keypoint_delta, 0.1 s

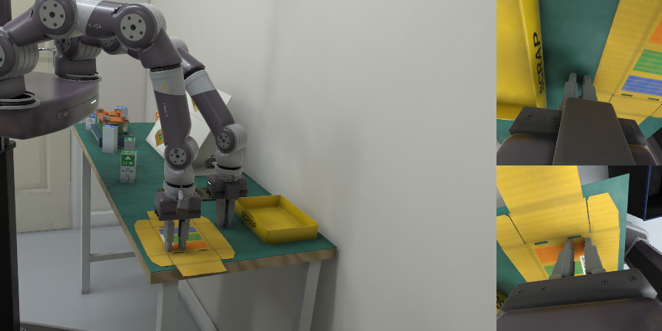R -112 553 1070, 0 100 0, -92 0 -40, 21. L -7 555 1229, 1 100 0, -92 0 -39, 12. Base. Camera 1367, 3 31 95, 99 -10 0

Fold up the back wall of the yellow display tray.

R500506500504500502496500498 L492502496496500498504500502 B500500500
